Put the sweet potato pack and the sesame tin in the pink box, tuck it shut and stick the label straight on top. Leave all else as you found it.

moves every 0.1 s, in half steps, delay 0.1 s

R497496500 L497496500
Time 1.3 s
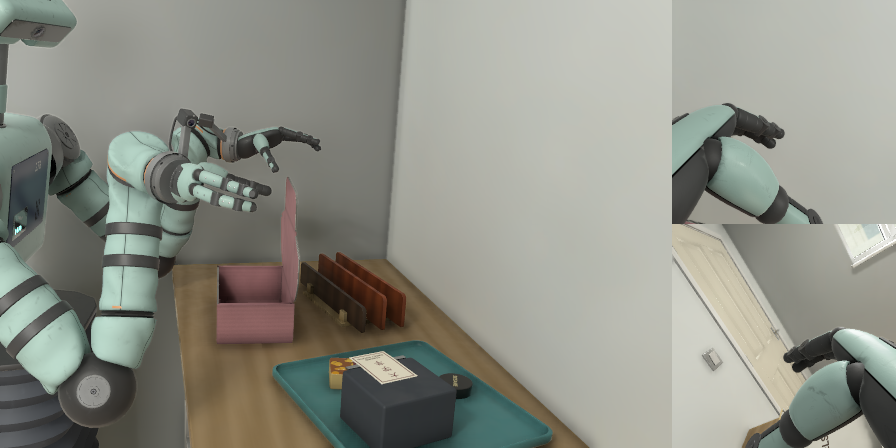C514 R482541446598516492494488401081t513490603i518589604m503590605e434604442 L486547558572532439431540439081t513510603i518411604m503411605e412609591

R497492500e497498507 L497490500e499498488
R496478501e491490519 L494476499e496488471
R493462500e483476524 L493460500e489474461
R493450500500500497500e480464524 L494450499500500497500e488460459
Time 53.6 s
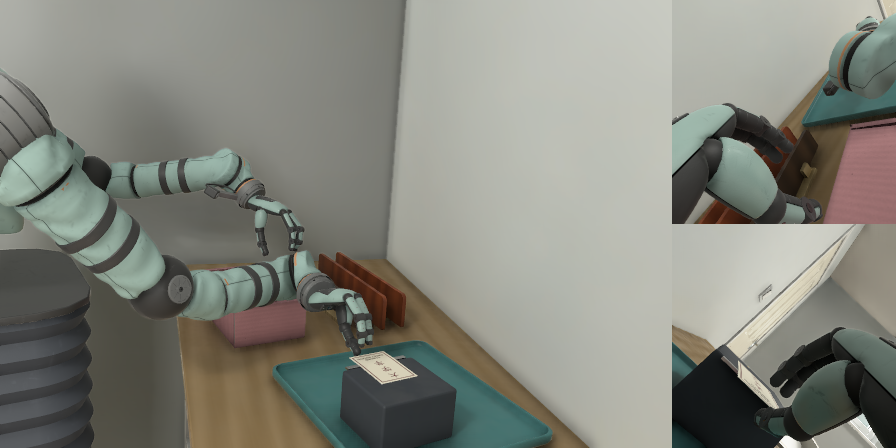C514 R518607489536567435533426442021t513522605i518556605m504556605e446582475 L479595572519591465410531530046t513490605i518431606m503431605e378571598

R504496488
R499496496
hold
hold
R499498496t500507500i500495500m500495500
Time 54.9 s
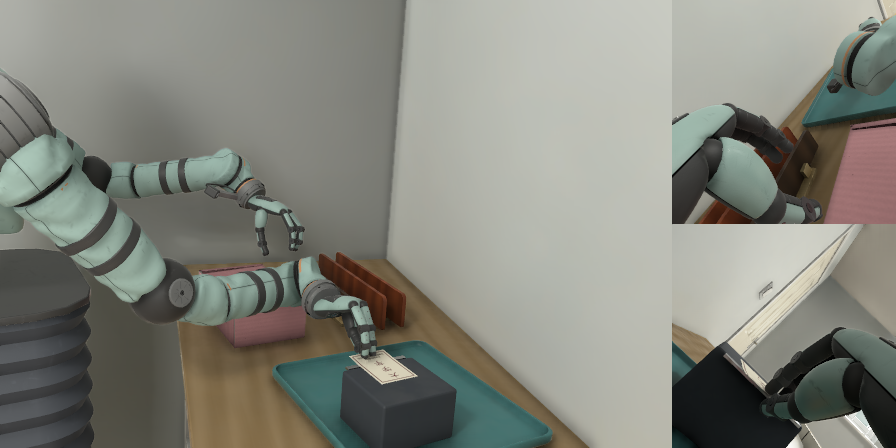C514 R520607485536567435532426441002t513532606i518547606m504548606e446583473 L479595572520591465410531530046t513490605i518431606m503431605e378571598

R499482496t501516494i499492496m500494498
R501472494t502521492i499490495m500493498
R501464494t502517493i499489495m500494497
R499454496t502515494i499489495m500493497
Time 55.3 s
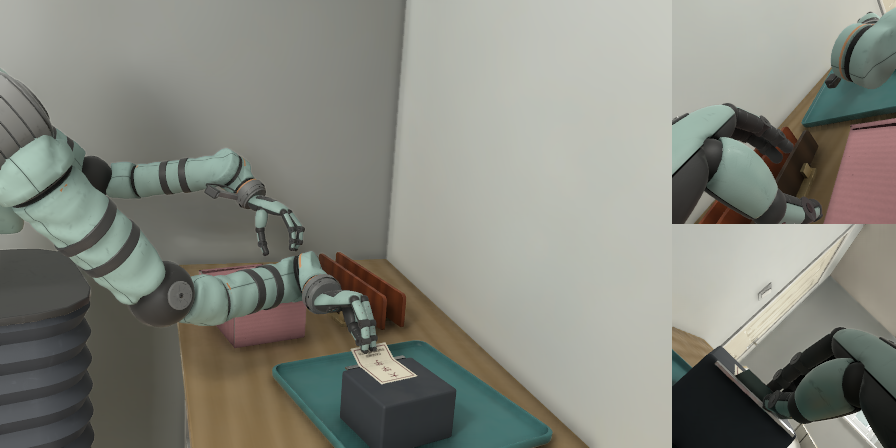C514 R520603485536567435533426441000t513537604i518546606m503546606e447584471 L479595572519591465410531530046t513490605i518431606m503431605e378571598

R498446497499498498500
R487444506499492498500m501493496
R473448521499484496500
R455458540499470491500
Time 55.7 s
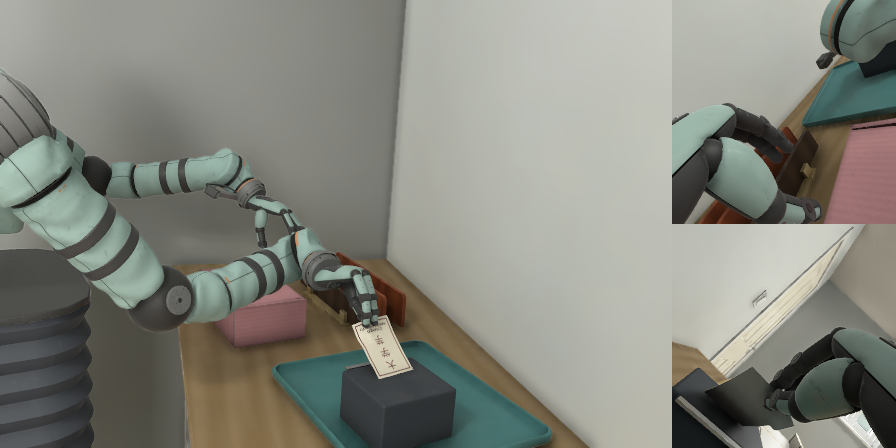C514 R519593485538567436534426442000t513538604i517545605m503545605e446585469 L479595572519591465410531530046t513490605i518431606m503431605e378571598

R436470558496458488500
R423482572496448488500
R415490580494444487500e487518460
R413494581495442486500e497510465
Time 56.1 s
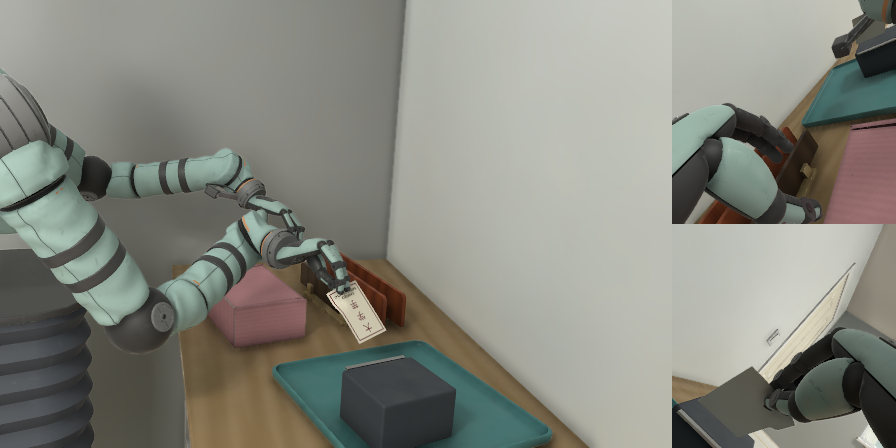C514 R507586498561562451544422456000t513537604i517545605m503545605e441590462 L479595572519591465410531530046t513490605i518431606m503431605e378571598

R415498580495440486500e504504470
R416500579495440486500e514498478
R416502579497442485500t501514494e522492489
R417504581498442487500e528486498
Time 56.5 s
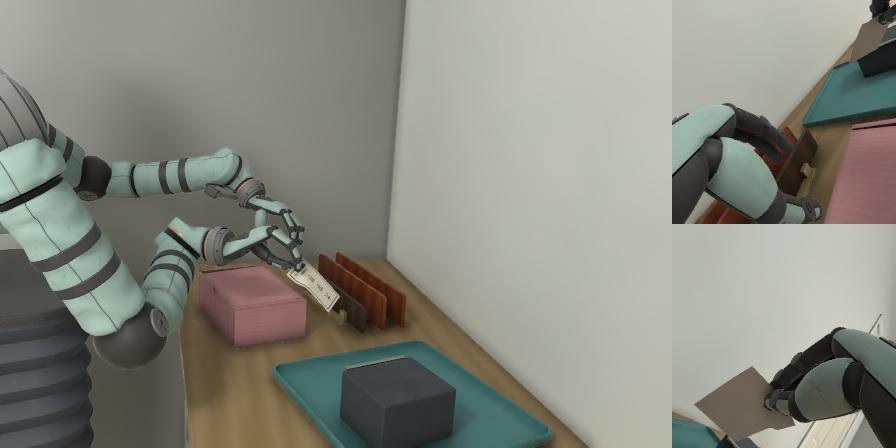C514 R488585517583553481550415481000t513537604i517545605m504545605e441592456 L479595572519591465410531530046t513490605i518431606m503431605e378570598

R417506581496440488500e533480506
R421508578495440486500e536474513
R426510575496444488500e535470522
R436510562497452490500e530472525
